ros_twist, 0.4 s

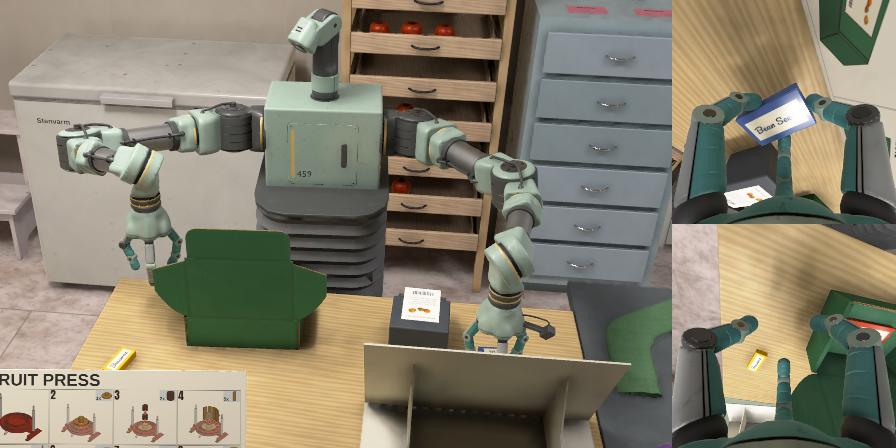R 438 -337 924, 0 0 -100, 30 95 0, 67, tips 0 -41 146, 36 21 147, -36 21 147. L 633 360 866, 0 0 -100, 100 0 0, 57, tips 0 36 146, 32 -18 146, -32 -18 146. Base. Camera 1925 87 1938, -86 -2 -51, -4 100 2

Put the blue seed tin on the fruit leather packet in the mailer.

right_twist: {linear: {x: 0.000, y: 0.000, z: 0.000}, angular: {x: 0.00, y: 0.00, z: 0.00}}
right_gripper: {position: 0.067}
right_thumb: {thumb_x: 0.000, thumb_y: 0.000, thumb_z: 0.000}
right_index: {index_x: 0.000, index_y: 0.000, index_z: 0.000}
right_middle: {middle_x: 0.000, middle_y: 0.000, middle_z: 0.000}
left_twist: {linear: {x: 0.001, y: -0.001, z: 0.070}, angular: {x: 0.00, y: 0.00, z: 0.00}}
left_gripper: {position: 0.042}
left_thumb: {thumb_x: 0.000, thumb_y: 0.000, thumb_z: 0.000}
left_index: {index_x: 0.000, index_y: 0.000, index_z: 0.000}
left_middle: {middle_x: 0.000, middle_y: 0.000, middle_z: 0.000}
cmd_vel: {linear: {x: 0.000, y: 0.000}, angular: {z: 0.000}}
